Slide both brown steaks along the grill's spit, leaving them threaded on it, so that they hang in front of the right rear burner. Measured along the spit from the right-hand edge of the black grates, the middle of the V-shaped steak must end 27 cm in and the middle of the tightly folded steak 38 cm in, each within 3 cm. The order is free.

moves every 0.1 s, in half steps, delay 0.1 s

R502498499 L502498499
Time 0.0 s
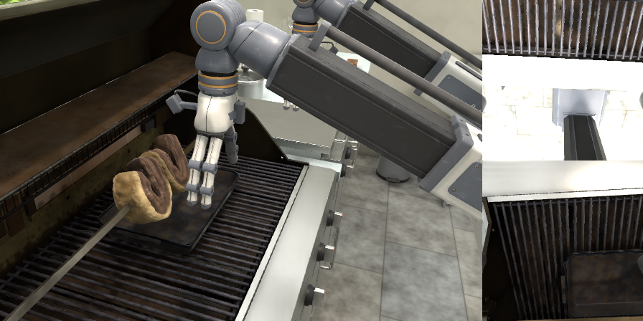C528 R536585508500600500467500405126t500425646i512574647m488574647e557534497 L490584405500600500533500594126t500575645i512426647m488426647e512533398

L494498496502500506500
L482502492504500516500
R504496499 L467504487506500526500
L457508485506500532500
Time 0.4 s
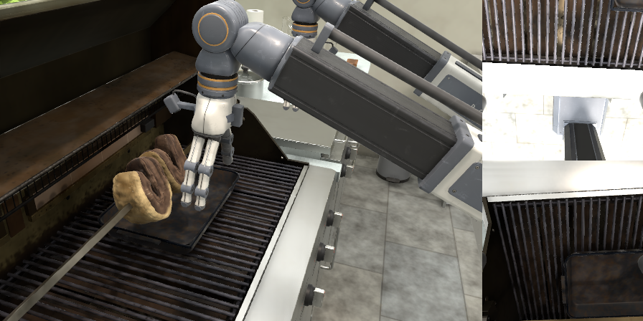C528 R535586508500600500467500405126t500425646i512574647m488574647e556534497 L487584404493600502533501594126t500575645i512426647m488426647e513534396

L452508482507500534500
L450508483508500536500
L450508483508498538500
L450508483508498538500
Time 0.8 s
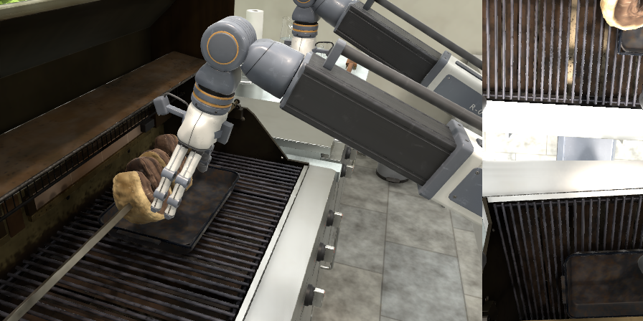C528 R536585508500600500467500405126t500425646i512574647m488574647e557534497 L476587401469595507533504594126t500575645i512426647m488426647e516538391

L450508483508500538500
L450508483508500538500
L452510482508500536500
L453510484510500535500
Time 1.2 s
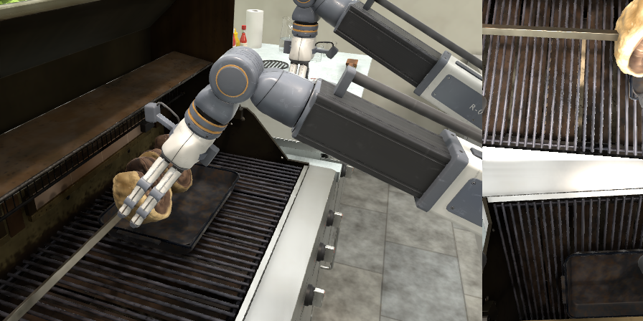C528 R536585508500600500467500405126t500425646i512574647m488574647e557534497 L464589398446583512531506595126t500575645i512426647m488426647e520546386

L460508486507500529500
L470504488505500524500
L483500494503500514500
hold
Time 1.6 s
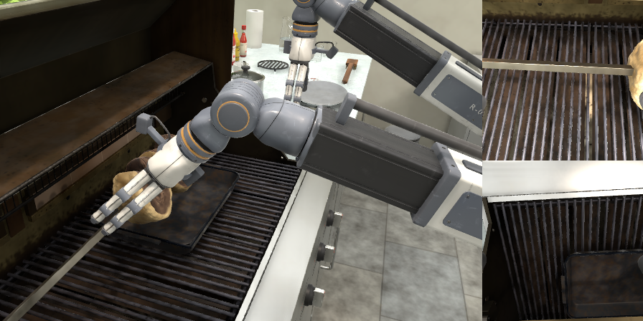C528 R536585508500600500467500405126t500425646i512574647m488574647e557534497 L456590396431571516530507595126t500575645i512426647m488426647e521554381

L501498497501500502500
L504498499
hold
L497502499
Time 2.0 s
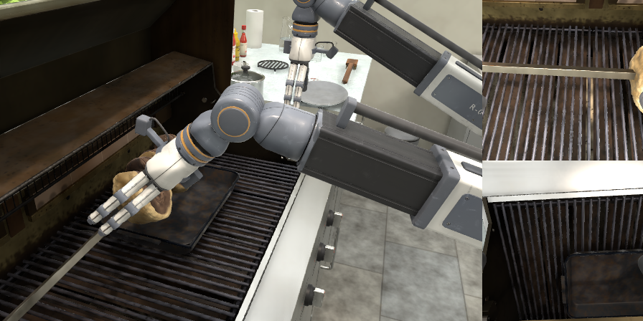C528 R536585508500600500467500405126t500425646i512574647m488574647e557534497 L455590395430570516530507595126t500575645i512426647m488426647e521555380

L488510498
L475520497
L465528499
L458534504
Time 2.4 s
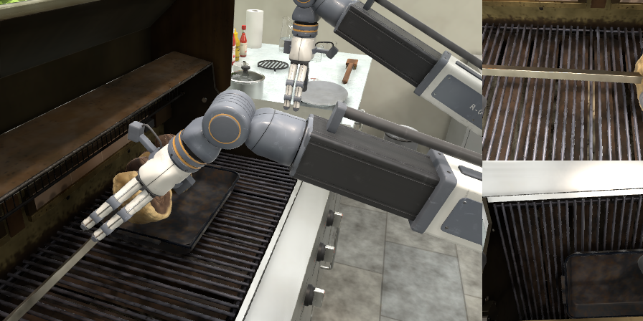C528 R536585508500600500467500405126t500425646i512574647m488574647e557534497 L451594395430570516530507595126t500575645i512426647m488426647e519557380

L453540512
L463534526
L481524540
L498510544
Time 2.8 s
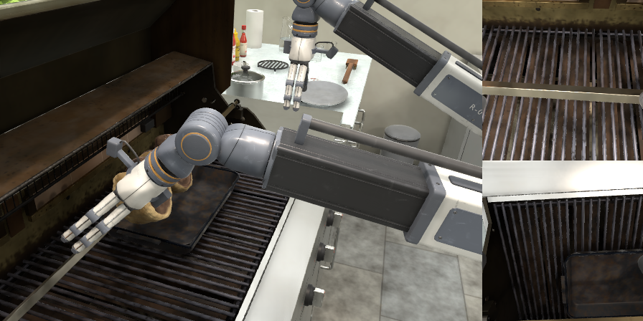C528 R536585508500600500467500405126t500425646i512574647m488574647e557534497 L442602399430570516530507595126t500575645i512426647m488426647e510564383

L510502541
L517496543
L520496550
L523498562
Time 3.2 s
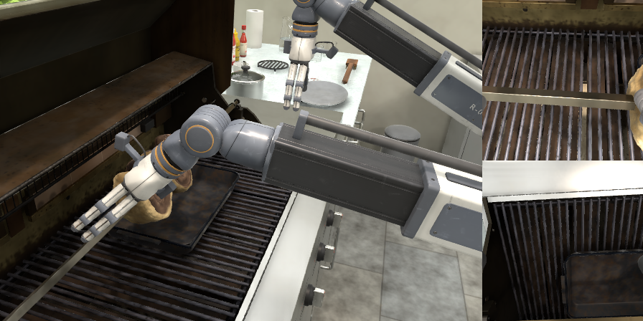C528 R536585507500600500467500405126t500425646i512574647m488574647e557534497 L444602407430570516529508595125t500568648i512426647m488426647e510565390

L527500578t500511496
R501500504 L529502590t500520493
L530502591t500524492
L530502587t500524491
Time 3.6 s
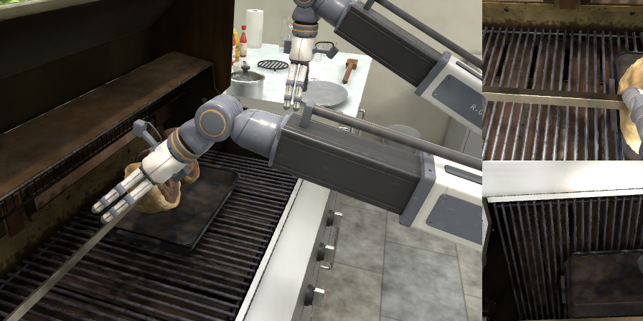C528 R536585507500600500467500406126t500425646i512574647m488574647e557534497 L449602421430569516529507595120t500563649i512426647m488426647e514565401

L531500584t500522491
L532498580t500518491
L531496578t500516491
L527496569
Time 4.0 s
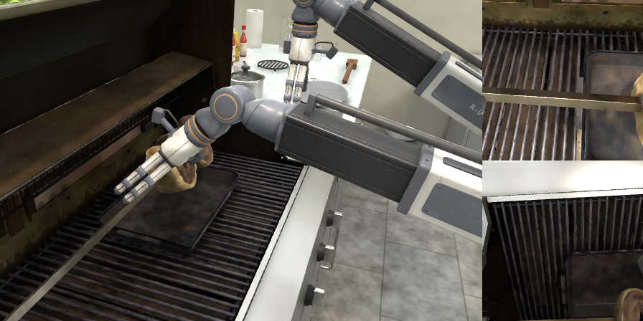C528 R535585507500600500467500405126t500425646i512574647m488574647e556534497 L454603437430570516529507595126t500577645i512426647m488426647e518565414

L524496559500502500500t500510494
L520496546t500508496
L517496536t500507497
R503498503 L513498527t500509496
